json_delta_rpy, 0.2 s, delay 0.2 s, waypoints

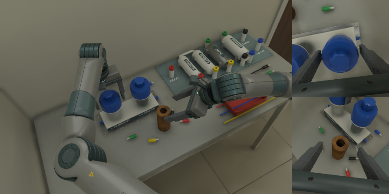R 595 131 161, 47 48 -74, 71 -70 0, 92. L 752 334 136, 0 0 -100, -1 100 0, 100. Base. Camera 167 351 893, 57 -16 -80, -39 -92 -9

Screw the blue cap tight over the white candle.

{"right": {"position": {"x": -0.8, "y": -0.3, "z": -0.4}, "rotation": {"roll": -0.2, "pitch": 0.4, "yaw": 0.5}}, "left": {"position": {"x": 0.2, "y": -0.2, "z": -0.9}, "rotation": {"roll": 0.2, "pitch": -0.2, "yaw": 41.7}}, "base": {"forward": 0.0, "left": -0.1, "turn_left": 0.0}}
